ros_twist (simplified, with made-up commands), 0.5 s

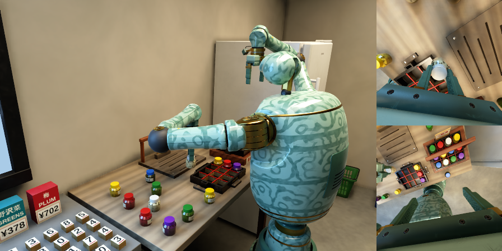R 332 -169 451, 0 0 -100, 0 -100 0, 110. L 436 168 116, 0 1 -100, 80 -60 0, 34. Base. Camera -373 994 642, 67 -67 -31, -70 -71 1

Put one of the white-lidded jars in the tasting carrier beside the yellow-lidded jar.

right_twist: {linear: {x: 0.000, y: 0.000, z: 0.000}, angular: {x: 0.00, y: 0.00, z: 0.00}}
right_gripper: {position: 0.110}
left_twist: {linear: {x: -0.059, y: -0.205, z: -0.020}, angular: {x: 0.00, y: 0.00, z: 0.00}}
left_gripper: {position: 0.027}
cmd_vel: {linear: {x: 0.000, y: 0.000}, angular: {z: 0.000}}
